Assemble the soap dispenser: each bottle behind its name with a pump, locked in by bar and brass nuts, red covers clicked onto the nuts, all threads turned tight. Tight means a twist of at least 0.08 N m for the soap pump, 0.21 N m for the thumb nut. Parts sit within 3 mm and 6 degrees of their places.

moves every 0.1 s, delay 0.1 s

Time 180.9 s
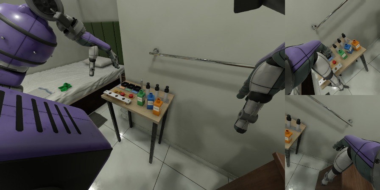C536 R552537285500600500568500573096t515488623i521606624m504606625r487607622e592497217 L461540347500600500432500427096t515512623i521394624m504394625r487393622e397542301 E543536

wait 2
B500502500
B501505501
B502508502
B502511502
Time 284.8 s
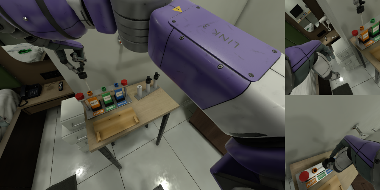C545 R435553337502600502540497592007t515531624i518561625m506545563r490543555e499508302 L408562273500600501548501412047t515484625i524422626m506422625r490460566e385532186 E471545

hold
hold
L500500500
R500501500500501500500
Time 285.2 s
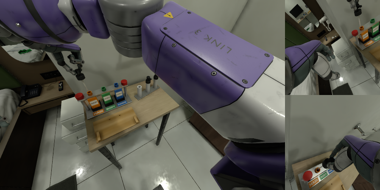C545 R433554337501600503540497592007t516531624i518561625m506545563r490543555e497509301 L408562273500600501548501412047t515484625i524422626m506422625r490460566e384532186 E471545

R500506500500502499500
R500514500500504498500
R500524500500503498500e495521503
R500531500e497526507
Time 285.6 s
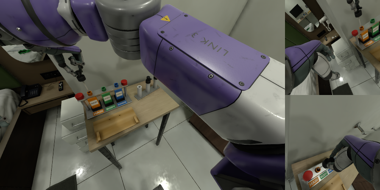C545 R433557337503600503542496591007t516531624i518561625m506545563r490543555e495511300 L408562273500600501548501412047t515484625i524422626m506422625r490460566e384532186 E471545

R501532500
R501530500
R500524500
R499521500
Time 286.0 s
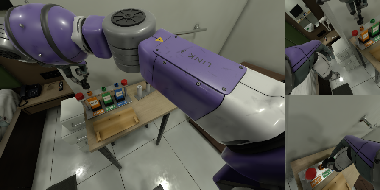C545 R433569337504600503543496590007t516531624i518561625m506545563r490543555e495520303 L408562273500600501548501412047t515484625i524422626m506422625r490460566e385532186 E471545

R500516500t504520493e500515503
R500511500
R500506500
hold
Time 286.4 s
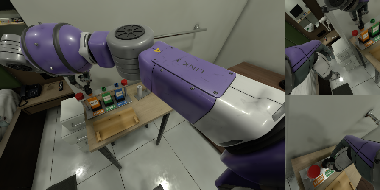C545 R433576337504600503543496590007t517531624i518561625m506545563r490543555e495525304 L408562273500600501548501412047t515484625i524422626m506422625r490460566e385532186 E471545

hold
hold
Rt501510497i500490497
R500500500500501500500t500501500i500499500
Rt500499500i500501500
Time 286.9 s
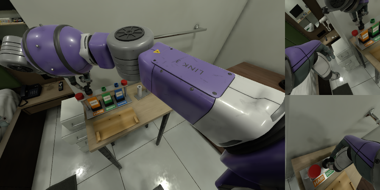C545 R433576337504600503543496590007t517530624i517561626m506545563r490543555e495525304 L408562273500600501548501412047t515484625i524422626m506422625r490460566e385532186 E471545

R501500499499500500500t500499500i500501500
R506500493498499502500t500498500i500502500
R511499485498498504500t500497500i500502500
R509498477498493503500t500492500i500509499m500499504r500498504
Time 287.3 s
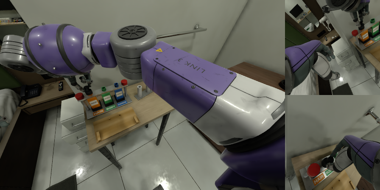C545 R434576335502600501543498590011t517528624i517565626m506545563r490543555e496525305 L408562273500600501548501412047t515484625i524422626m506422625r490460566e385532186 E471545

R501498474499487501500t499490500i499512499m500498507r500497506
R492500477500483500500t498492500i498511499m500498508r500498507
R487501483500482500500i498504500m500500506r500499506
R484500493499483500500t499499500m500501505r500500504
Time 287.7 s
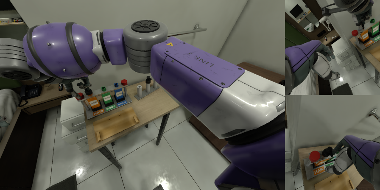C545 R434576326500600501526499597026t516519625i516578625m506543570r490541562e502523309 L408562273500600501548501412047t515484625i524422626m506422625r490460566e385532186 E471545

R483500501499483500500r500500503
R486500510500482500500i500498500
R491501516500482500500i500499500
R499500521500482500500
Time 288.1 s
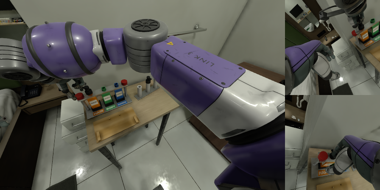C545 R428576327500600500501500600026t515518625i515574625m506544574r490541566e502523309 L408562273500600501548501412047t515484625i524422626m506422625r490460566e385532186 E471545

R506501522500482500500
R514501519500483501500
R520501515500483501500i500502500
R524500508500483500500
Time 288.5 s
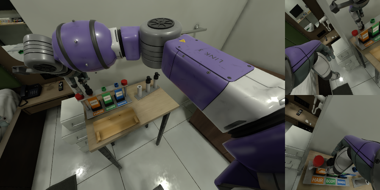C545 R431576335500600500477500597025t515518625i515574625m506544574r490541566e511523314 L408562273500600501548501412047t515484625i524422626m506422625r490460566e385532186 E471545

R525500501500483500500
R522501493500485500500i500501500
R517501487500488500500
R509501481
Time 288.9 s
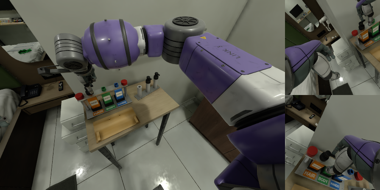C545 R439577335500600501457499590027t515518625i515576625m506544574r490541566e526523320 L408562273500600501548501412047t515484625i524422626m506422625r490460566e384532186 E471545

R501500479499498500500
R492500481
R486500485i500498500
R481501491i500497500
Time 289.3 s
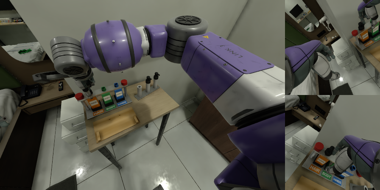C545 R440577327500600500452500588027t515518625i515576625m506544574r490541566e527522320 L408562273500600501548501412047t515484625i524422626m506422625r490460566e384532186 E471545

R479501499
R481501507
R484500513
R491500518
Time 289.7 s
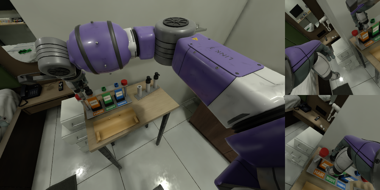C545 R432577327500600500452500588025t515518625i515573625m506544574r490541566e520523318 L408562273500600501548501412047t515484625i524422626m506422625r490460566e385532186 E471545

R498501521i500502501
R506501520
R513501517i500503500
R518500510
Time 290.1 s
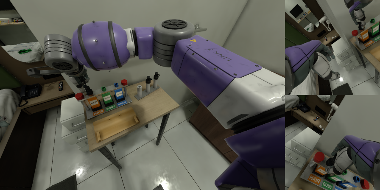C545 R432577335500600500452500588026t515518625i515574626m506544574r490541566e519524318 L408562273500600501548501412047t515484625i524422626m506422625r490460566e385532186 E471545

R520500503
R520500495i499501500
R517501489
R511501483
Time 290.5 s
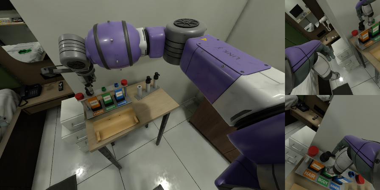C545 R440577335499600500452500588027t515518625i515577626m506544574r490541566e527524320 L408562273500600501548501412047t515484625i524422626m506422625r490460566e385532186 E471545

R504500480i500498500
R497500481
R492500483i501497500
R491500489i501496499
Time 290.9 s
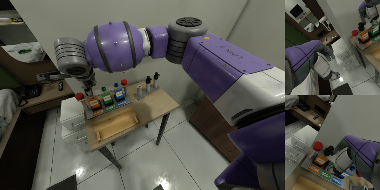C545 R441577328500600500452500588027t515518625i514578626m506544574r490541566e528523321 L408562273500600501548501412047t515484625i524422626m506422625r490460566e384532186 E471545

R491500492
Ri502494499
hold
Ri503494500
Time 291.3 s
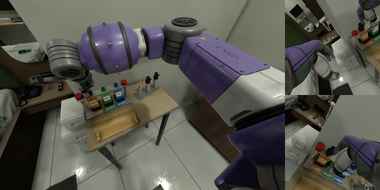C545 R439578326500600500454500589027t515518625i513578625m507544574r490541566e525523320 L408562273500600501548501412047t515484625i524422626m506422625r490460566e384532186 E471545

hold
Rt500503500i503495500
R499500499t500504500i502494500
R502499502
R505495504500499500500
R509491506500501500500i501498500
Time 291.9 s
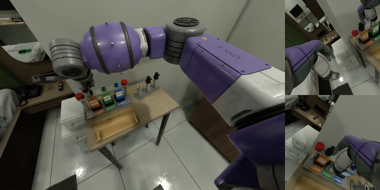C545 R440577327500600500453500588023t515522625i514575625m507544574r490541566e526523320 L408562273500600501548501412047t515484625i524422626m506422625r490460566e385532186 E471545

R521492514500505500500t500507499i501494499m500500499r500500499
R533497522500509500500t500515497i501488498m500500497r500500497
R542501528500512500500t500499500i500499500m500500501r500500501
R546502530501514500500m500500501
